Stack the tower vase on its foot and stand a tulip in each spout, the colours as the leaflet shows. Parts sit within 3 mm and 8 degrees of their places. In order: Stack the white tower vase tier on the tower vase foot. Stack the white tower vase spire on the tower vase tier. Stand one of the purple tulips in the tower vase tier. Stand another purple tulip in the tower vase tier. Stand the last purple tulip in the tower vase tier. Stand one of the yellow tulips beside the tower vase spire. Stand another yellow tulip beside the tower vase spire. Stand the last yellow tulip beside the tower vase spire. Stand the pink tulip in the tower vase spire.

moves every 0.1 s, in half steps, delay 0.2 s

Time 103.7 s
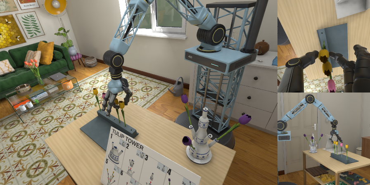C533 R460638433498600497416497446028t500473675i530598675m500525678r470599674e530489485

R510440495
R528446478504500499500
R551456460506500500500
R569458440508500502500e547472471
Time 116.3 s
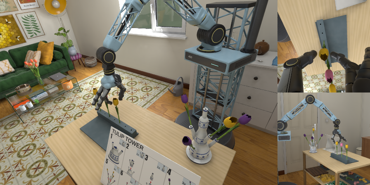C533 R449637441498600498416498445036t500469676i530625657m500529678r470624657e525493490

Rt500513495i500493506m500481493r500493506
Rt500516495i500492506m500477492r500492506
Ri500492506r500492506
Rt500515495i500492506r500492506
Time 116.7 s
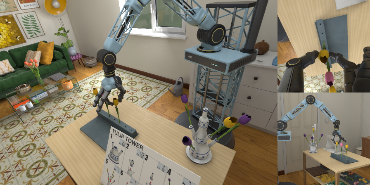C533 R450638441498600498416497445029t500473675i530619661m500525677r470619661e525493490

Ri500492505r500492505
Ri500492505r500492505
Ri500492505r500492505
R500500500i500492505m500478492r500492505
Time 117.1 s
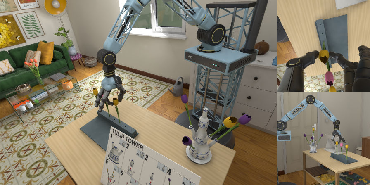C533 R450638441498600498416497445028t500474675i530609668m500525677r470609668e525493490

R500496500i500492504r500492504
R500478500i500492504r500492504
R500458500
R504442501
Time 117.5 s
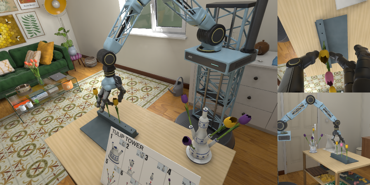C533 R449637441498600498416497445028t500474675i530599674m500525677r470599674e526492490

R511438499497500501500
R533444494497500503500
R559456487494500504500
R584462479494500506500
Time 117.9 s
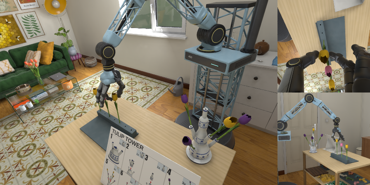C533 R451626441497600497416496445028t500474675i530596676m500525678r470596676e532485493

R600460475492502506500
R609460474492500506500
R609462474492500506500
R607466473494500506500
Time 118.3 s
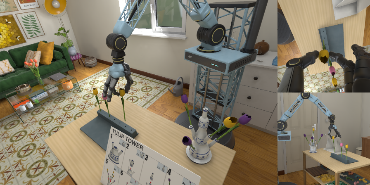C533 R469617437492599492416489446028t500474675i530596676m500526678r470596676e548472494

R607464473494500506500
R610464472492500506500
R609466474492500504500
R608466476492500504500
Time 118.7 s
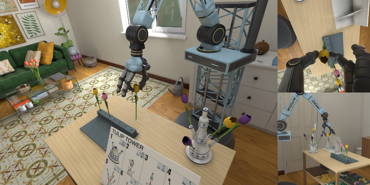C533 R491610431487598486417481447028t500474675i530596676m500525678r470596676e566461496

R607466473494500504500
R607462473494500504500
R608462476494498504500
R609464480494498504500
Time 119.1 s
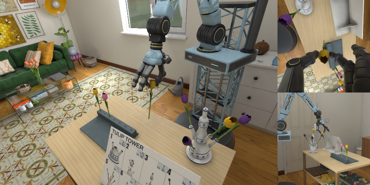C533 R513603425482597482418475448028t500474675i530596676m500525678r470596676e585454500

R610470483494500504500
R611476481494500504500
R613480482495500503500
R613482482495500503500
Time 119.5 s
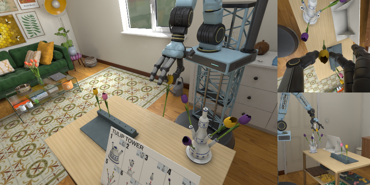C533 R536596421478595477419469449028t500474675i530596676m500526678r470596676e602450506

R613482482495500503500
R614484480495498503500
R614484478495500503500
R612486479495500503500
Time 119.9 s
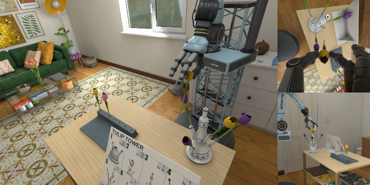C533 R559592417475593474420465451028t500474675i530596676m500526678r470596676e614449514

R608486478495500503500
R588494480
R564502483497498501500
R530514486
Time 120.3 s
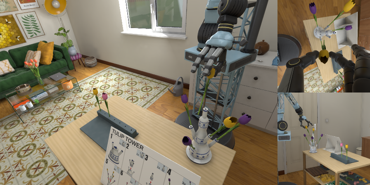C533 R582588412472591470422460452028t500474675i530596676m500526678r470596676e620449518

R507518490
R497514495
hold
hold
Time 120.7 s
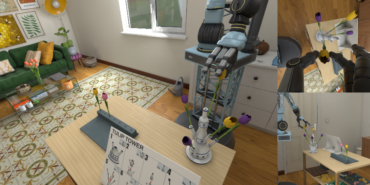C533 R588591409472591469422459452028t500474675i530596676m500526678r470596676e618449514

hold
hold
R499504497501500498500
R497508497
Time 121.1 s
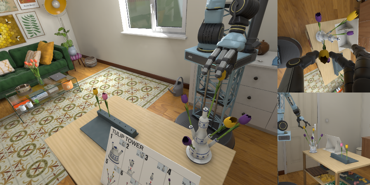C533 R588591409472591469422460452028t500474675i530596676m500526678r470596676e618449514

R496510494503500499500
R497510495503500499500
R497510495501500498500
R497510495
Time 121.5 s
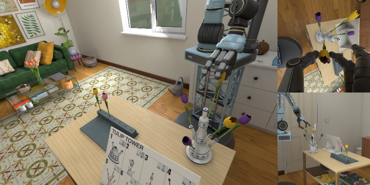C533 R587593409473592470422461451028t500474675i530596676m500526678r470596676e615449512

R497510497i500499500m500476491r500499500
R497510497
R497510497
R497512497
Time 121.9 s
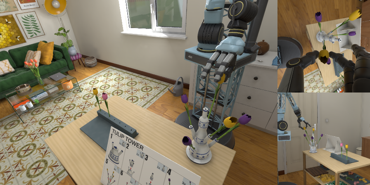C533 R587595408474592471421462451028t500474675i530595676m500525678r470595676e613449509

R497512497
R497510497
R497510497
R497510497
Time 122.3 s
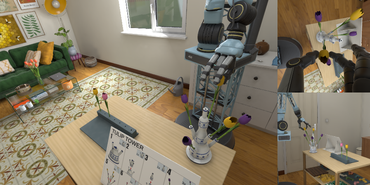C533 R586598407474592470421462451028t500474675i530594676m500525678r470594676e611450506

R497510497
R497510497
R497510497
R497512497
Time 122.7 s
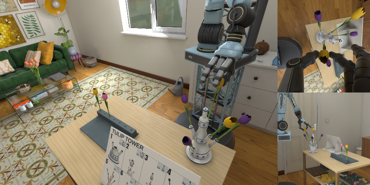C533 R585600406474592471421462451028t500474675i530594676m500525678r470594676e609450504

R497512497
R497510497
R497510497
R497510497
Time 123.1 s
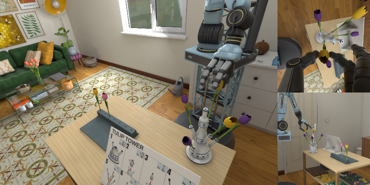C533 R585602406474592471421462451028t500474675i530594676m500525678r470594676e607451501

R497510497
R497510497
R496510499
R496508499
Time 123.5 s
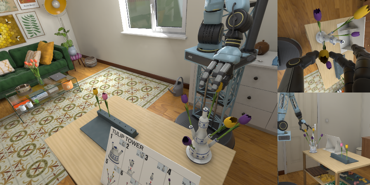C533 R584604405474592470421462451028t500474675i530594676m500525678r470594676e605451498

R499506497
R499506497
R499506497
R496506499
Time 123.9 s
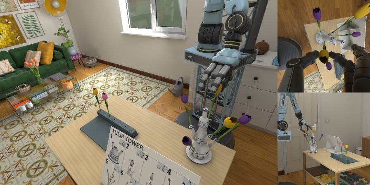C533 R584606404474592470421462451028t500474675i530594676m500525678r470594676e604452496

R500500500
hold
hold
hold
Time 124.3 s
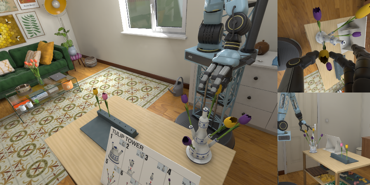C533 R584607404474592470421462451028t500474675i530594676m500526678r470594676e604452496

R497500501
hold
Rt500511497m500480493
Rt500505499m500491498
R498504499t500499500m500500501
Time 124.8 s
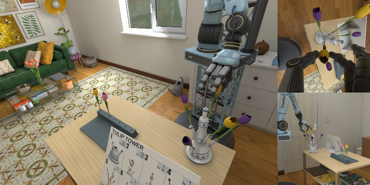C533 R583607404474592470421462451029t500474675i530594676m500526678r470594676e604452496

Rm500501500
hold
Rt500499500m500500499
Rt500497500i500502499m500502500r500502499
R500498500t500493500i500509496m500506500r500509496
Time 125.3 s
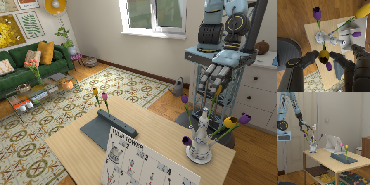C533 R583607404474592470421462451032t500472676i530594676m500528678r470594676e603452496

R502494501t500489500i500516492m500509500r500519490
R506482506t500488500i500517490m500511500r500520488
R508466513t500490500i500516489m500509500r500516489
R502450521503500499500i500514490m500505500r500512491
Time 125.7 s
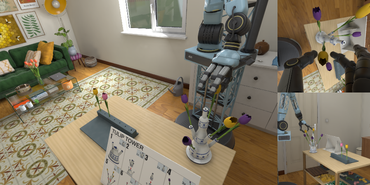C533 R584606404474592470421462451047t500464676i530606670m500535678r470608669e605451497

R490442530503500497500i500510492r500508494
R465450537506500496500i500506495r500504496
R442464544506500494500
R420476546506500494500r500503497
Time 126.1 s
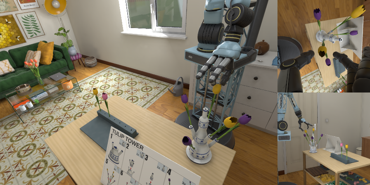C533 R583596409475592471421463451061t500457676i530622659m500541678r470623658e614449510

R407486548506500494500i500504496r500503497
R400492550508500496500r500503497
R397500547508500496500r500503497
R397504545506500496500i500504496r500503497
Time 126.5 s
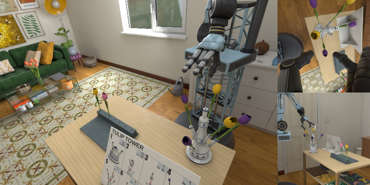C533 R566592419479595475419469450061t500456676i530622659m500541678r470620661e615449515

R396508544506500496500r500503497
R396508544508500496500
R396512544508502496500r500507494
R395514540505502497500
